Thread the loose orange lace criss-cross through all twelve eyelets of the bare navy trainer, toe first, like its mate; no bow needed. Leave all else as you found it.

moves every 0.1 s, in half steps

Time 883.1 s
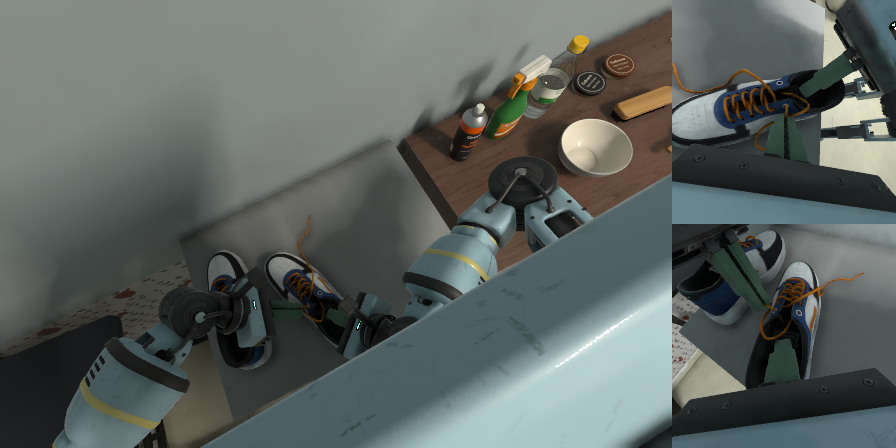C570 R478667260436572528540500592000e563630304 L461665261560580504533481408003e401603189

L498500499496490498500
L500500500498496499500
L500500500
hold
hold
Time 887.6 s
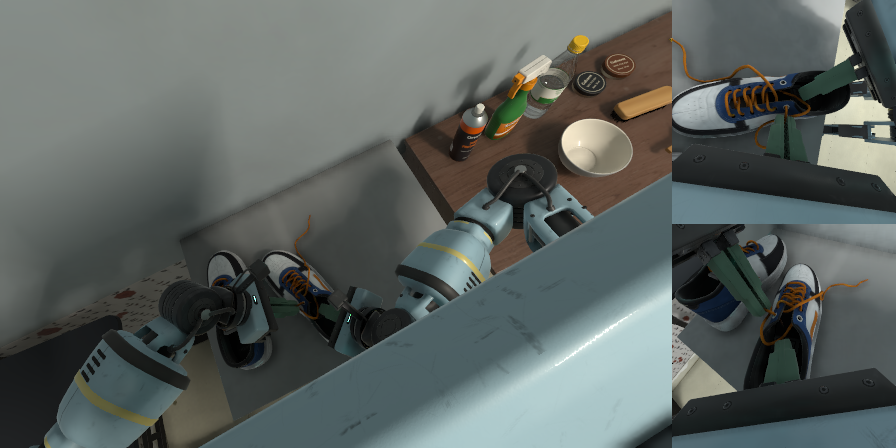C570 R474667262436572527539500592000e562628304 L459665263551586504542480411003e402598192

hold
hold
hold
hold
R504496497 L496500500501500494500
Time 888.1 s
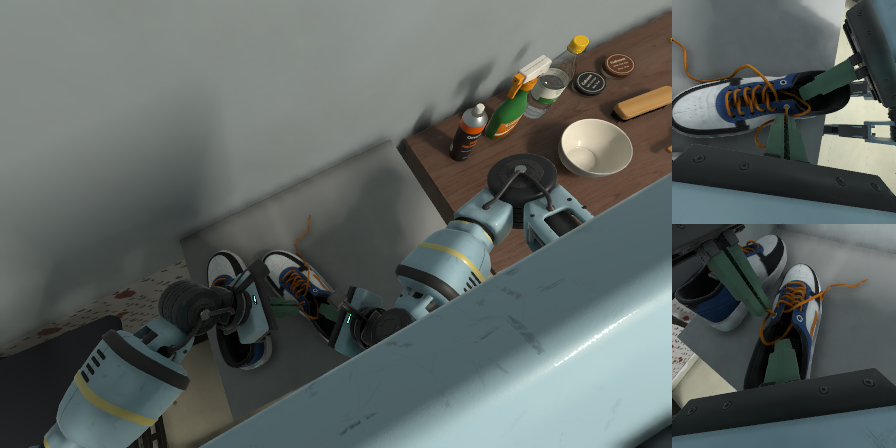C570 R474667262436572527539500592000e562628304 L459665263551586504542480411003e402598192

R508490493 L490500497503498490500
R513484489 L489502495503498490500
R516484486 L492502494503498490500
R518496487 L491500495502498492500
R517508489 L493500496502498492500
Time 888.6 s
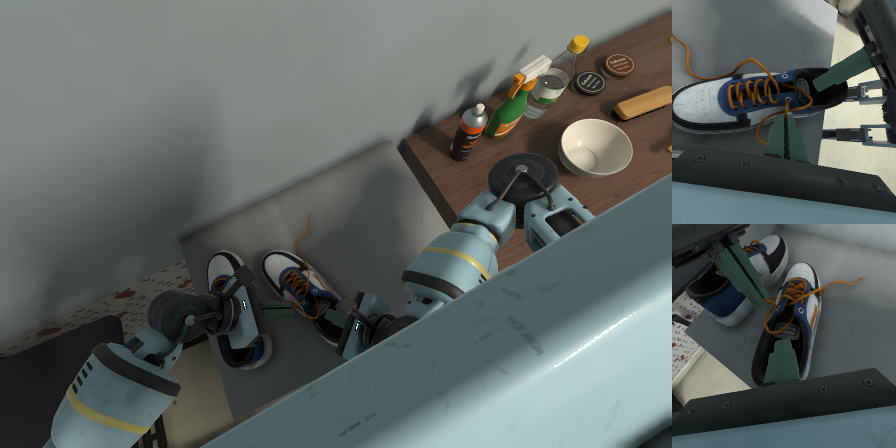C570 R478665259436572527539500592000e562628304 L456665262558581507541478412003e400601187

R512518490
R505524494 L498502499501500498500
R500520500
R495522504 L499500502
R488524510
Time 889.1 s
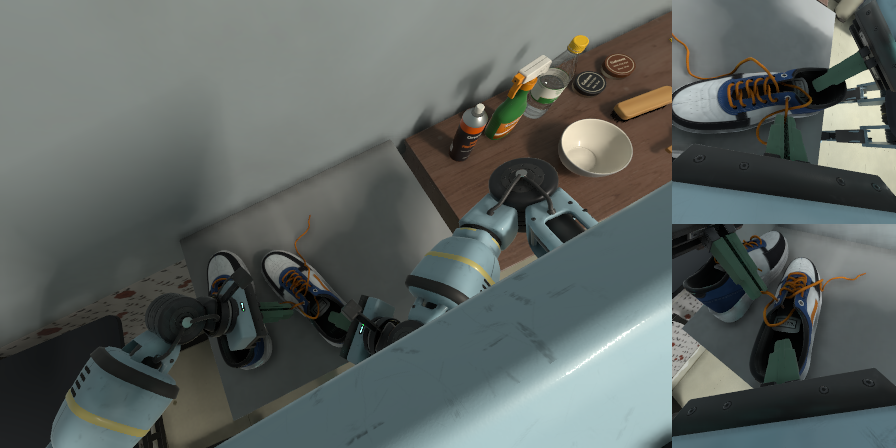C570 R479667258435571527539500592000e563630303 L456665261560580508541478411003e399602186

R482526513e497500501
R480524517
R485510512
R492496507
R494488503
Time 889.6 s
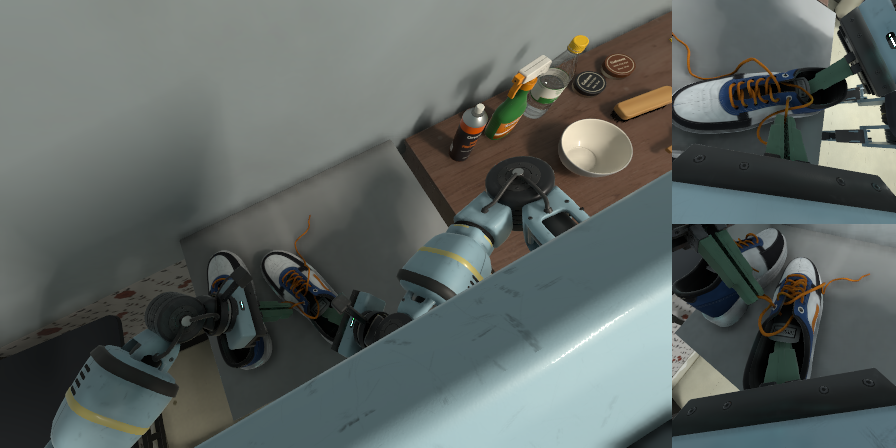C570 R475669261436572527539500592000e562630304 L456665262560580508541478412003e399602186

hold
hold
hold
hold
hold
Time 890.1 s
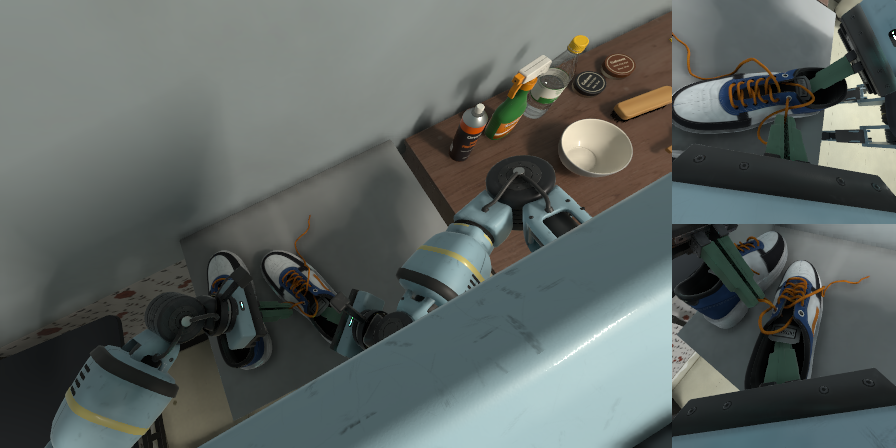C570 R475668261436572527539500592000e562629304 L456665262560580508541478412003e399602186

hold
L500496500496502507500
L501492503494504515500
L503490504493504519500
L504492502490504520500
